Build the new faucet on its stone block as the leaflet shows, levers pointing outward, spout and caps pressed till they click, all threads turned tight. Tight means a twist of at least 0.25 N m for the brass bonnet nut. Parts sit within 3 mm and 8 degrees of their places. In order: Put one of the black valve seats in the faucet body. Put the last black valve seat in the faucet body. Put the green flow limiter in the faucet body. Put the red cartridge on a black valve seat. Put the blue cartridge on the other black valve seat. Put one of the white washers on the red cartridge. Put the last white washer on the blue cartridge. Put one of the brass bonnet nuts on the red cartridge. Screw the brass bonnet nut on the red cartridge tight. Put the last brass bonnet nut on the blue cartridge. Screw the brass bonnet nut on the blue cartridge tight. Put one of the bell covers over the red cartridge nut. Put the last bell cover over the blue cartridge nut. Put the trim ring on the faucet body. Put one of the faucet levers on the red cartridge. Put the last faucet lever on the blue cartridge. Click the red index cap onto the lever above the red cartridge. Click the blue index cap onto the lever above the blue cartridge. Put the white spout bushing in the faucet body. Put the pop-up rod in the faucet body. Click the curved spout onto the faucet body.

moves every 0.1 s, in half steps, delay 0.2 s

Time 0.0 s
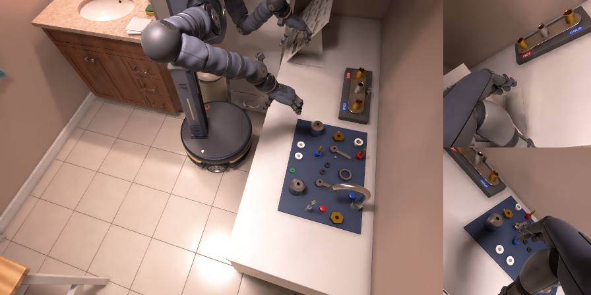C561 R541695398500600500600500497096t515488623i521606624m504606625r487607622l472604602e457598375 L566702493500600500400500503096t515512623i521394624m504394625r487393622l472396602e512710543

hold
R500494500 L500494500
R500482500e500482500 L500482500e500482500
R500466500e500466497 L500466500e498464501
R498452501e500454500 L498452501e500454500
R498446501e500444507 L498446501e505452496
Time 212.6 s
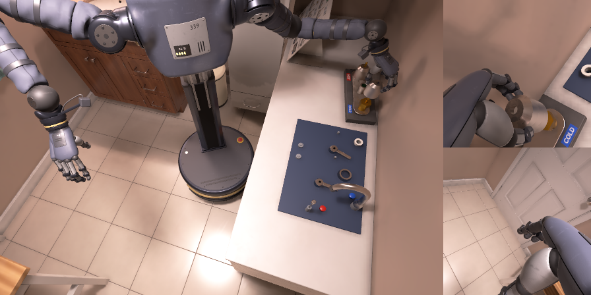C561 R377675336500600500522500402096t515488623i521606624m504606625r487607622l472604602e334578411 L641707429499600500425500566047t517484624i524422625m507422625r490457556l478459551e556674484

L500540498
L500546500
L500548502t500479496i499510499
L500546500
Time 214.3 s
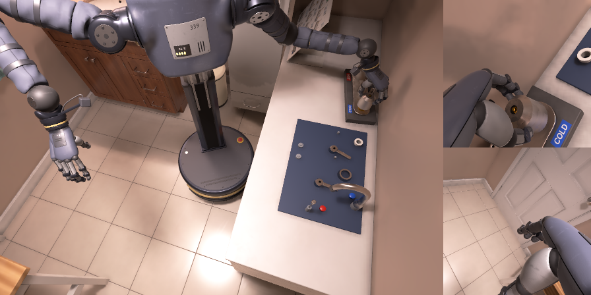C561 R377675336500600500522500402096t515488623i521606624m504606625r487607622l472604602e334578411 L641726429500600500425500566047t516484624i524422625m507422625r490457556l478459551e553679480

L500510500
L498510500
L498510500
L500510500
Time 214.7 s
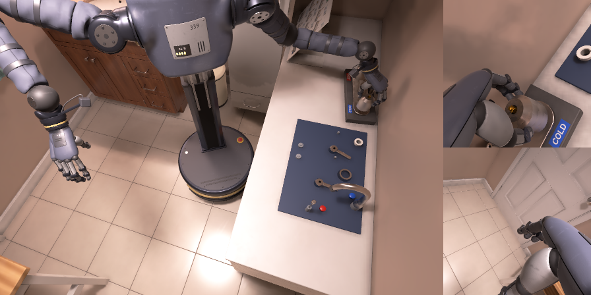C561 R377675336500600500522500402096t515488623i521606624m504606625r487607622l472604602e334578411 L641729429500600500425500566047t516484624i524422625m507422625r490457556l478459551e552680479

L500510500
L500510500
L500510500
L500508500
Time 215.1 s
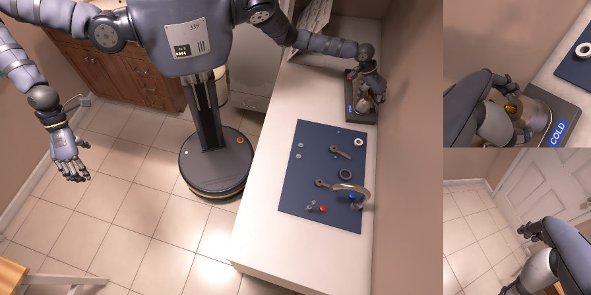C561 R377675336500600500522500402096t515488623i521606624m504606625r487607622l472604602e334578411 L641731429500600500425500566047t516484624i524422625m507422625r490457556l478459551e552680479

L498508500
L498508500
L500500500
hold
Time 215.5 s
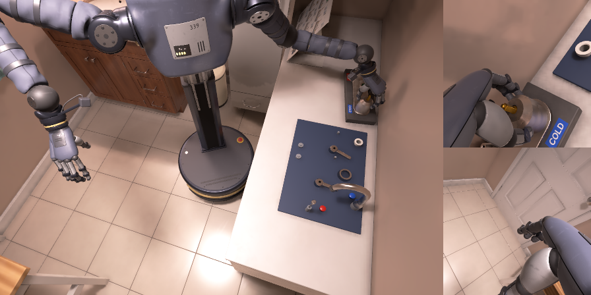C561 R377675336500600500522500402096t515488623i521606624m504606625r487607622l472604602e334578411 L641733428501600500425501566047t515484624i524422625m507422625r490457556l478459551e552680478

hold
hold
hold
hold
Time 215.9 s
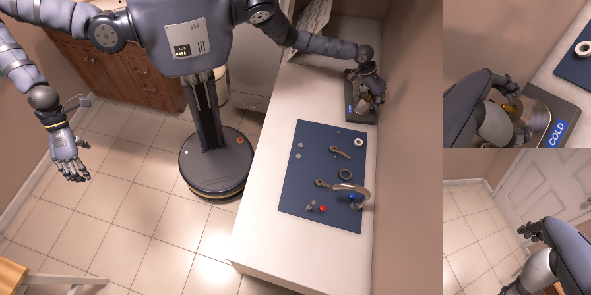C561 R377675336500600500522500402096t515488623i521606624m504606625r487607622l472604602e334578411 L641732428500600500425500566047t515484624i524422625m507422625r490457556l478459551e552680478

Lt502483497i499508499m500509498
L500500502t501494499i499503500m500503499
Lt500501500i500499500m500499500
Lt500502500i500498500m500498500
Lt500503500i500497500m500497500
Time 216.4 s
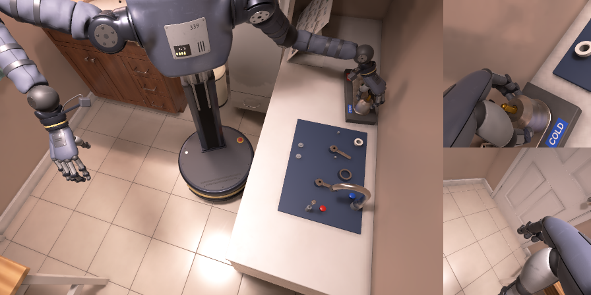C561 R377675336500600500522500402096t515488623i521606624m504606625r487607622l472604602e334578411 L641732429500600500425500566049t516485624i524422625m507421625r490457556l478459551e552680478

Lt500503500i500496500m500496500
Lt500505500i500495500m500495500r500500503l501502502
Lr500500504l501502505
Lr500502507l500501504
Lr500501504l500501503
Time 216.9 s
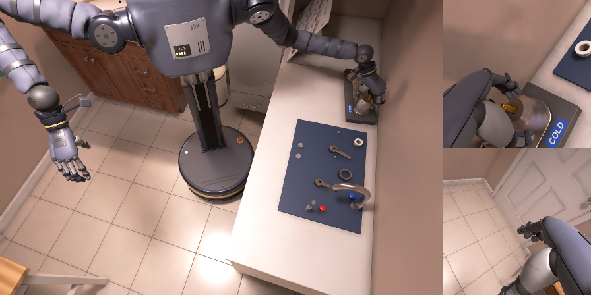C561 R377675336500600500522500402096t515488623i521606624m504606625r487607622l472604602e334578411 L641733429500600500425500566059t515490624i524416625m507416625r490457557l478460552e552680479

Ll500500502
L498484500r500500502
L496466498l501500502
L487440489r500500502
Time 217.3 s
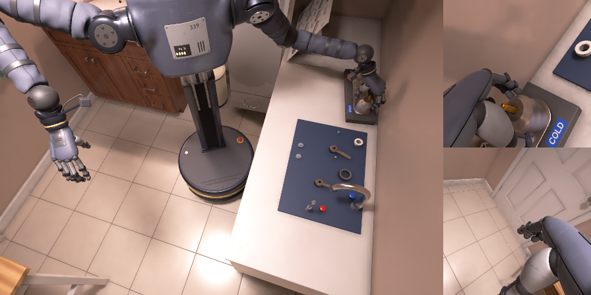C561 R377675336500600500522500402096t515488623i521606624m504606625r487607622l472604602e334578411 L641732429500600500425500566062t515492624i524415625m507415625r490458562l478461556e552680478

L471424477t500496500i500503500m500503500r500501502l501500503
L448438459498502498500t500488500i500512500m500512500
L427466444496502496500t500487500m500512500
L415490436496502496500t500489500i499512500m500512500
